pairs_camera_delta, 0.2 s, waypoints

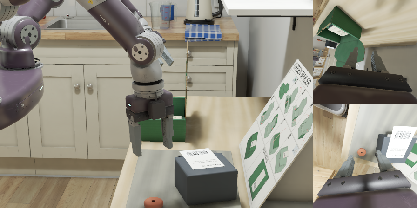R -9 94 1172, 6 95 31, 89 -19 41, 66. L 30 -148 1852, 53 76 -37, 74 -21 64, 40. Base. Camera 1380, -1 -95 -30

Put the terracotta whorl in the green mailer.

R: position x=+0 y=+35 z=-25 rotation rx=-0.7 ry=-0.6 rz=+2.0 | L: position x=+0 y=+0 z=+0 | base forward=+0 left=+0 turn_left=+0.0
